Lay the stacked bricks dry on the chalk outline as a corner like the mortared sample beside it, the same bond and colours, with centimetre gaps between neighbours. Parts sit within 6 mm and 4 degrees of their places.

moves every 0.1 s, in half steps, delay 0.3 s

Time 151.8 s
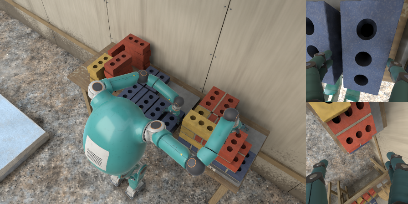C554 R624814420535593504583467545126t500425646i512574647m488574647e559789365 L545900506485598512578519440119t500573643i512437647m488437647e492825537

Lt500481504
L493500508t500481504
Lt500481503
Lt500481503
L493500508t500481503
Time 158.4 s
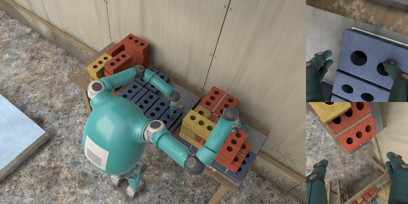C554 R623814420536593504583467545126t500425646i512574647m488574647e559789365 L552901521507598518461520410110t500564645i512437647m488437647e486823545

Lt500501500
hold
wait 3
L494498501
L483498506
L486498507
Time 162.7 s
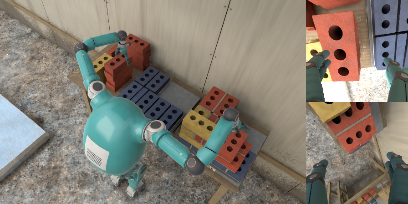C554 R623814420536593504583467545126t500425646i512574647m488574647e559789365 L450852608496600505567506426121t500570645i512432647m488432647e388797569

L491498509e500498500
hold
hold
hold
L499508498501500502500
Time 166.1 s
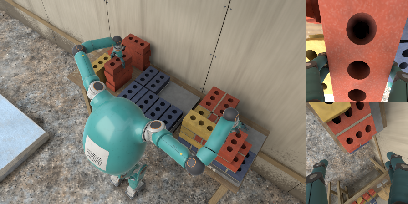C554 R623814420536593504583467545126t500425646i512574647m488574647e559789365 L441871616495600505574507433102t500566646i512447647m488447647e385802569

L498496501t500461498i500533497m500533497
L498492501
L498488501
L498484501
L500480500
L500476500
L503472501t500460497i500530497m500530497
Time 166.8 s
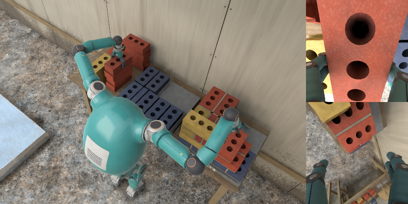C554 R623814420535593504583467545126t500425646i512574647m488574647e559789365 L441871616494600505574508433096t500561646i512447647m488448647e385802569

L504470500
L504470498
L503470496
L510456484500504500500
L521458467500512500500
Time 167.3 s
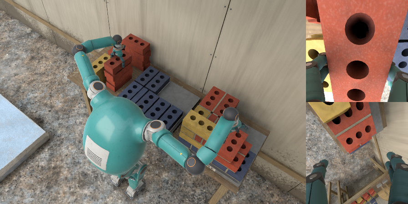C554 R623813421536593504583466545126t500425646i512574647m488574647e559789365 L440869616494600505574507433096t500561646i512447647m488447647e385801568

L538468447499522498500
L550480427499528498500
L561484417500534500500e513492504
L562486414500536500500e520494508
L561486412499536498500e525494510
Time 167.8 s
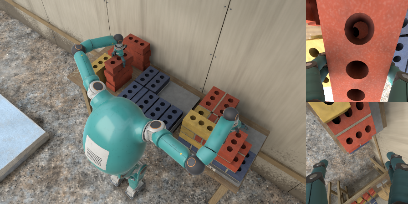C554 R623813421536593504583467545126t500425646i512574647m488574647e559789365 L445863610495600505568507427096t500560646i512447647m488447647e384800568

L559488413499534498500e533494512
L560486415499534498500e540494516
L561488412498536501500e548498518
L559488413498536501500e557498518
L559486413499534498500e560498516
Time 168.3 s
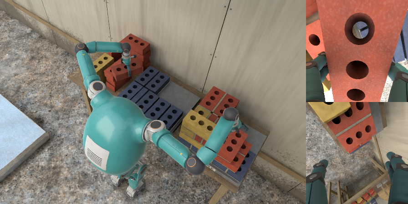C554 R623813420536593504583467545126t500425646i512574647m488574647e559789365 L461863587497600507541508409096t500560646i512447647m488447647e390799570

L559486413499534498500e566498515
L559490413500536500500e577500514
L560496415500536500500e584498511
L558506416498534501500e589500506
L555520415497534499500e591514502
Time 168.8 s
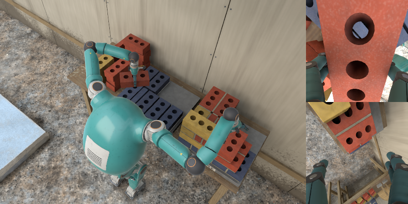C554 R623814420535593504583467545126t500425646i512574647m488574647e559790365 L478863564499600508508508401096t500560646i512447647m488447647e405799575

L554528421499532498500e591520498
L549538425498530501500e593526493
L550542427500530500500e592528486
L551542429499530498500e590530478
L549542425499532498500e589532472
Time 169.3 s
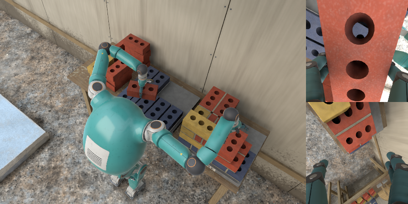C554 R623814420535593504583467545126t500425646i512574647m488574647e559789365 L494870542501600508476508403096t500560646i512447647m488447647e430803577

L548536428500532500500e586530467
L547524431500528500500e578520464
L539510444499522498500e561512466
L521498467497514499500e533504481
L507490487e513496491
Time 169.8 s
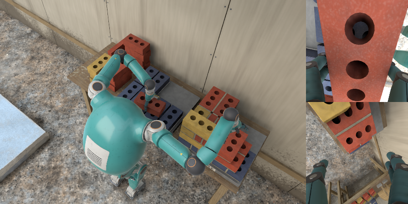C554 R623814420535593504583467545126t500425646i512574647m488574647e559789365 L508885522503600507449508415096t500560646i512447647m488447647e456813571

L500488496500502500500e503494496
Le499492498
hold
hold
hold
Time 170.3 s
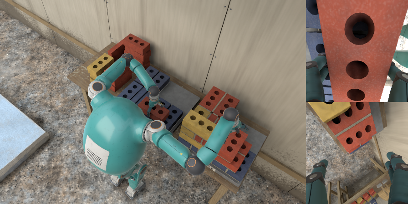C554 R623814420536593504583467545126t500425646i512574647m488574647e559789365 L514888514504600506439507421096t500560646i512447647m488447647e465816566

L500484500
L497482499
hold
L499486498
hold
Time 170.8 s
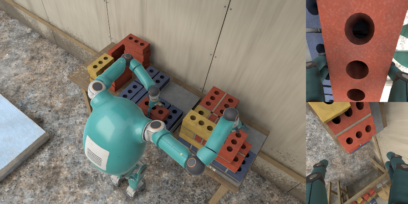C554 R623814420535593504583467545126t500425646i512574647m488574647e559789365 L514888514504600506439507421096t500560646i512447647m488447647e465816566

hold
L499498498499500498500
L500508500501500497500
L498514501501500497500
L499510498
L498502496
L499492498
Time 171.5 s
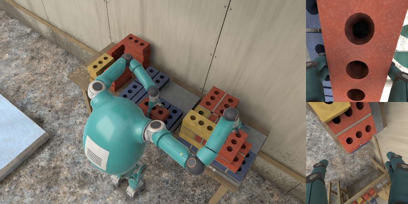C554 R623814420535593504583467545126t500425646i512574647m488574647e559789365 L514890514505600507439508421096t500560646i512447647m488447647e464817566

hold
hold
L499500498t500480501i500516500m500516500
Lt500501500i500500501m500500501
L499500498t500501500i500498500m500498500
Lt500503500i500498500m500498500
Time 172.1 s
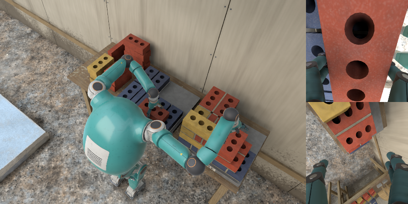C554 R623814420535593504583467545126t500425646i512574647m488574647e559789365 L514893514506600506439509421096t500560646i512447647m488447647e464819566

Lt500503500i500497500m500497500
Lt500506500i500492500m500492500
L498500501t500508500i500488500m500488500
Lt500505500
hold
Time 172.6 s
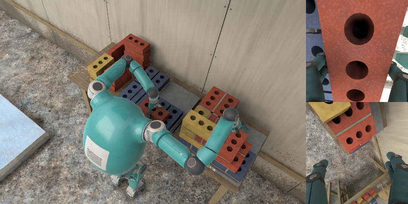C554 R623814420535593504583467545126t500425646i512574647m488574647e559789365 L514893514506600506439509421104t500564645i512443647m488443647e464819566

hold
Lt500499500
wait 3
L500496500e502488499
L500488500e502484499
L500466500
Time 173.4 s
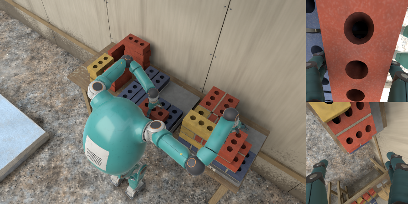C554 R623814420535593504583467545126t500425646i512574647m488574647e559789365 L514894514506600507439509421121t500569645i512431647m488431647e464819566

L500440500
L497422506500496500500
L489414517500492500500
L474424536500484500500
L457448556498476501500
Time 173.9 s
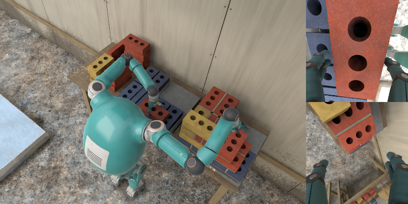C554 R623814420535593504583467545126t500425646i512574647m488574647e559789365 L514886514506600507439509421121t500569645i512431647m488431647e464814566

L447472572499468503500
L442488579499466503500
L440496580498466501500e401492526
L440500580500464500500e401488517
L440500580501464502500
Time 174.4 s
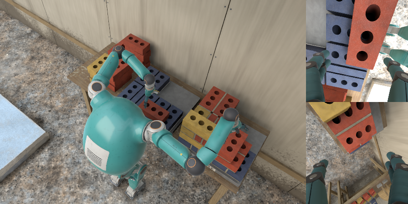C554 R623814420535593504583467545126t500425646i512574647m488574647e559789365 L505870526504600507455508411121t500569645i512431647m488431647e448804573

L440498580501464502500
L440502580498464501500
L442500579500464500500
L442500579501466502500
L440498580501466502500
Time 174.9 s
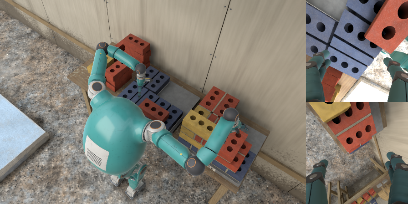C554 R623814420535593504583467545126t500425646i512574647m488574647e559789365 L488869548501600507487507401121t500569645i512431647m488431647e421802577

L441498582500464500500
L441500582500464500500
L440500580500466500500e444492479
L440500580503464501500e453490479
L442498579503464501500e461494482
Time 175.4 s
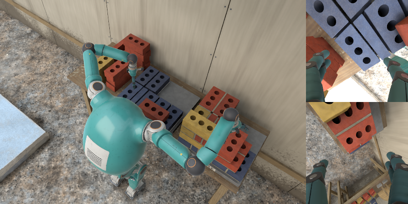C554 R623814420535593504583467545126t500425646i512574647m488574647e559789365 L471869570499600506520506402121t500569645i512431647m488431647e398802574

L440500580500466500500e467496483
L438502581500466500500
L441498582501464502500
L443500577501466502500
L450500569502470499500
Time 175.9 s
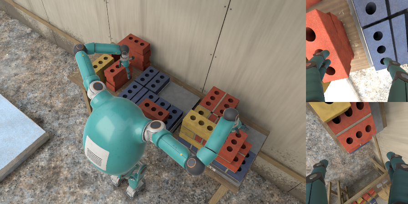C554 R623814420535593504583467545126t500425646i512574647m488574647e559789365 L455869592497600505552506415121t500569645i512431647m488431647e386800568

L460500554502476499500
L476498533501486502500
L491498514501494502500
L497500504
hold
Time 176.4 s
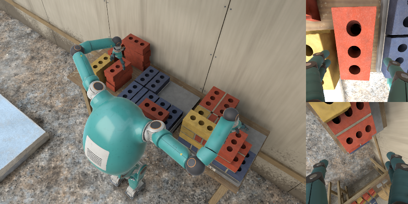C554 R623814420536593504583467545126t500425646i512574647m488574647e559789365 L440869611496600504574506433121t500569645i512431647m488431647e382801567

L500500500
hold
hold
hold
L502502499
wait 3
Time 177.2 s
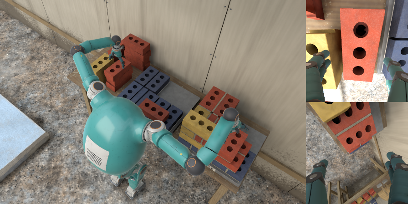C554 R623814420536593504583467545126t500425646i512574647m488574647e559789365 L439869613495600504576507435121t500569645i512431647m488431647e382801567

L501508502
L499520503
L498538501
L498554501
L500562500
L500560500
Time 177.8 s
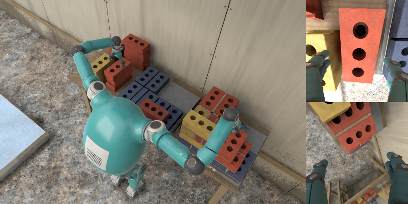C554 R623814420536593504583467545126t500425646i512574647m488574647e559789365 L439871613495600504576507435121t500569645i512431647m488431647e383802567

L500544500
L500526500
L500510500
Le503494501
L500500500
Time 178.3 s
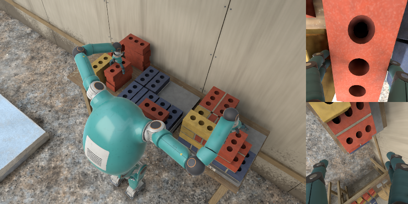C554 R623814420536593504583467545126t500425646i512574647m488574647e559789365 L439886614495600504576507435121t500569645i512431647m488431647e384806569

hold
Lt500496501i500503500m500503500
Lt500495501i500504500m500504500
Lt500495500i500504500m500504500
Lt500498500i500504500m500504500
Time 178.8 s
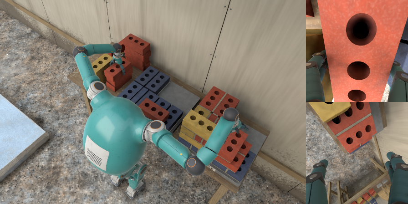C554 R623814420536593504583467545126t500425646i512574647m488574647e559789365 L439887614495600504576507435121t500569645i512431647m488431647e385806569

Lt500503500i500504500m500504500
Lt500504500i500504500m500504500
Li500504500m500504500
Li500504500m500504500
Li500504500m500504500
Li500504500m500504500
Li500504500m500504500
Li500504500m500504500
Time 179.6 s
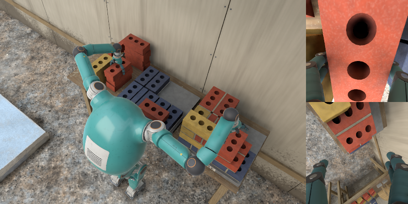C554 R623814420536593504583467545126t500425646i512574647m488574647e559789365 L439887614495600504576507435110t500569646i512441647m488442647e385806569

Li500504500m500504500
Li500504500m500504500
Li500504500m500504500
Lt500488501i500504500m500504500
Lt500473502i500514500m500514500
Lt500461500i500525499m500525499
Lt500462499i500530498m500530498
L498494501t500461498i500533497m500533497
L498490501
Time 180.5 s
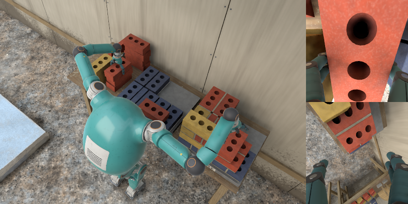C554 R623814420536593504583467545126t500425646i512574647m488574647e559789365 L439887613495600504576507435099t500563646i512447647m488447647e385806569

L498486501
L498482501t500462498
L498478501
L501474502t500460497i500530497m500530497
L505470502
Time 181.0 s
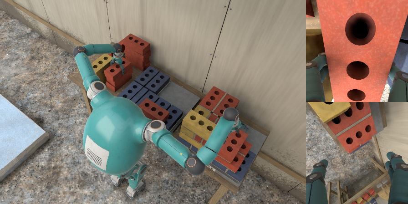C554 R623814420535593504583467545126t500425646i512574647m488574647e559789365 L439887613494600504576508435096t500561646i512447647m488448647e385806569

L504470500
L504458498
L508458494500502500500
L528462485502510499500
L552472473500520500500
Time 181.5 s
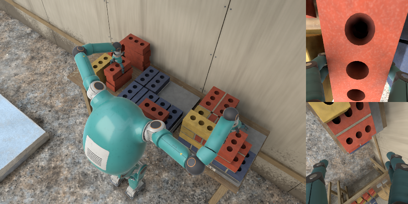C554 R623813421536593504583467545126t500425646i512574647m488574647e559789365 L439884614494600504576507435096t500560646i512447647m488447647e384805569

L576476463499530498500
L588482452500534500500
L591486446500536500500e551502521
L591486446499538498500e556504521
L589486445499538498500e559504519
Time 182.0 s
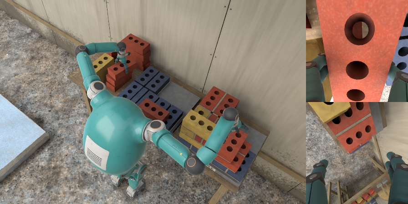C554 R623814421536593504583467545126t500425646i512574647m488574647e559789365 L451879608495600505564507423096t500560646i512447647m488447647e388805571

L587488442500538500500e563506517
L585484443500536500500e565502513
L585488438499538498500e569504512
L582486437499538498500e570504509
L581488434499536498500e573504505
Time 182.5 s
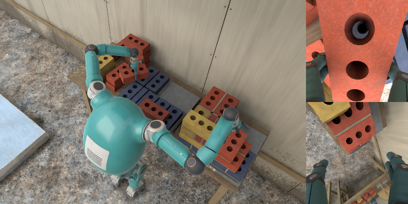C554 R623813421536593504583467545126t500425646i512574647m488574647e559789365 L476879593497600507533507406096t500560646i512447647m488447647e403807576

L580486432499536498500e575502502
L578484433499538498500e577500496
L576486429500538500500e580502493
L574484430502536499500e578500489
L573488424499538498500e580502486
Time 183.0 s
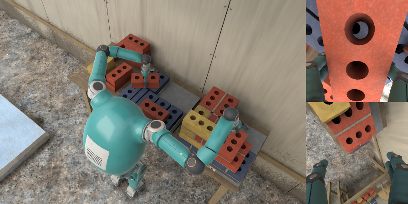C554 R623814421536593504583467545126t500425646i512574647m488574647e559789365 L498880576500600506498506400096t500560646i512447647m488447647e423809578

L571486423499538498500e579500479
L570488421499538498500e579500475
L568492422499536498500e579502470
L561502426500534500500e576508468
L552502435502530499500e564506467
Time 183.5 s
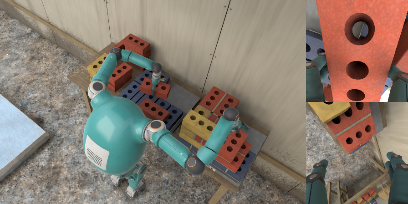C554 R623814420536593504583467545126t500425646i512574647m488574647e559789365 L519880557502600506463507407096t500560646i512447647m488447647e445811575

L534498453501520497500e542504476
L518494473499510498500e522500486
Le509496495
L499488498500502500500
hold
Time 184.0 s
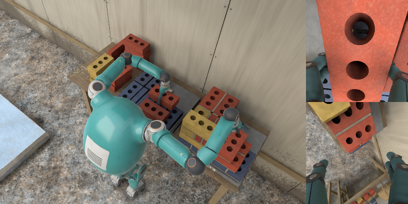C554 R624814420535593504583467545126t500425646i512574647m488574647e559789365 L533883540504600506440507420096t500560646i512447647m488447647e463814567

hold
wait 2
L497484499
L496484497
L496484497
hold
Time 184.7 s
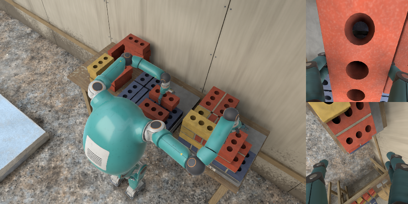C554 R624814420535593504583467545126t500425646i512574647m488574647e559789365 L533884540504600506439507421096t500560646i512447647m488447647e464814566

hold
hold
L499494498
L498506496502498499500
L498522496
L498530496
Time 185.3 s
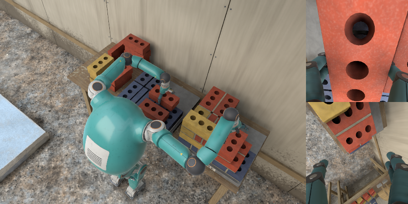C554 R624814420535593504583467545126t500425646i512574647m488574647e559789365 L533883540504600506439507421096t500560646i512447647m488447647e463814567

L499524498
L499512498
hold
hold
L499488498
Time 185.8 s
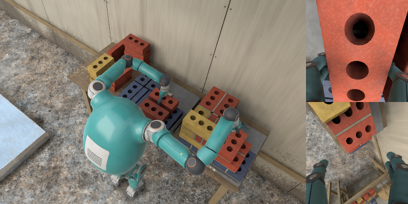C554 R624814420535593504583467545126t500425646i512574647m488574647e559789365 L533893539504600507440508421096t500560646i512447647m488447647e464819566

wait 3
L499500498t500480501i500516500m500516500
Lt500500501i500500501m500500501
L499498498t500501500i500498500m500498500
Lt500502500i500497500m500497500
Lt500503500i500497500m500497500
Lt500506500i500492500m500492500
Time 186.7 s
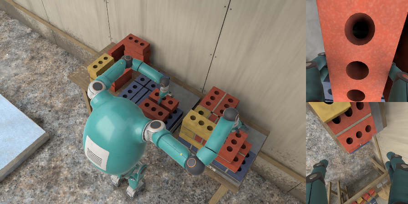C554 R623814420536593504583467545126t500425646i512574647m488574647e559789365 L533894539505600507440508421098t500561646i512446647m488446647e464820566

Lt500503500i500493500m500493500
Lt500500499
Lt500498500
Lt500498500
L500494500
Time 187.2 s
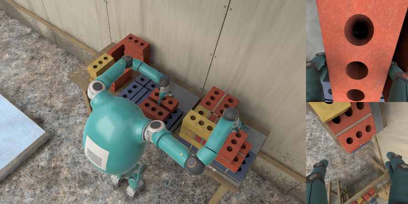C554 R623814420535593504583467545126t500425646i512574647m488574647e559789365 L533893539505600507440508421112t500567646i512438647m488438647e464820566

L500482500
L501470502493500504500
L502464504482502514500
L502466504474502520500
L498474496473500521500
L493484490479500515500
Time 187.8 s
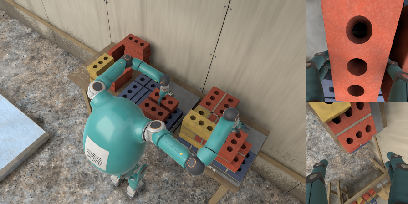C554 R623814420535593504583467545126t500425646i512574647m488574647e559789365 L533890539503600505440506421111t500565645i512437647m488437647e464819566

L490492485488500508500
L491498487i500501500
L493500490m500503500e497492504
L494500492i500506501m500505501
Li500507501m500507501
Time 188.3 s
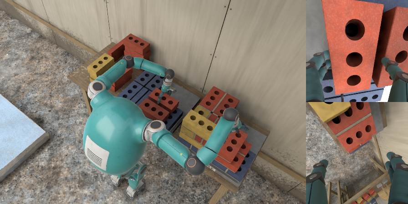C554 R623814420535593504583467545126t500425646i512574647m488574647e559789365 L531884537489598485440481422114t500565645i512434646m488434646e466819565

Li500509502m500508502
L497500495i500510502m500509502
L496500493i500510502m500510502
Li500511502m500510502
L495498494i500511502m500511502
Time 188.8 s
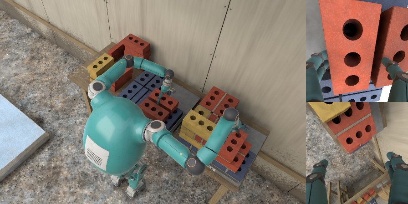C554 R623814420535593504583467545126t500425646i512574647m488574647e559790365 L531884537489598485440481422116t500565645i512432645m488432645e466818565

L494498492i500512502m500511502
Lm500511502
Li500513503m500512502
L496500493
L495500491m500511502
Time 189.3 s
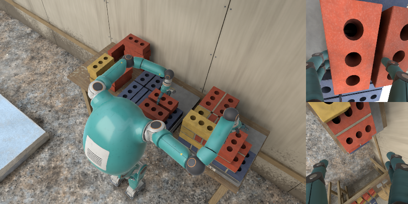C554 R624814420535593504583467545126t500425646i512574647m488574647e559790365 L530884536488598485440481422114t500565645i512434645m488434646e466818565

L499498498i500511502
L507496510
L511496512m500508502
Li500506501
Li500501500m500498500
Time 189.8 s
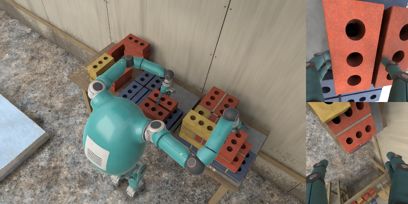C554 R623814420535593504583467545126t500425646i512574647m488574647e559790365 L530884536488598485440481422109t500564646i512438647m488438647e466818565

Li500499500m500494499
Li500497500m500493499
Li500496500m500494499
L501500502i500494499
L502500504i500494499
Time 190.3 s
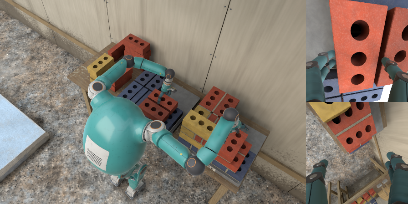C554 R623814420536593504583467545126t500425646i512574647m488574647e559790365 L532884538488598485440481422104t500565646i512444648m488442648e467818565

hold
hold
L500502500
hold
L500498500
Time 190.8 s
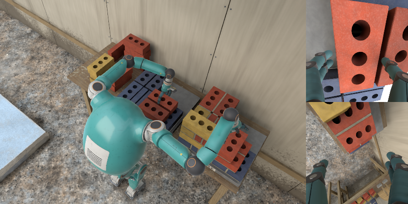C554 R623814420536593504583467545126t500425646i512574647m488574647e559790365 L532884538488598485440481422110t500564646i512437647m488437647e467818565

L500488500502500499500
L500478500504500495500
L499462498510500493500
L499450498514500488500
L499460498516500487500
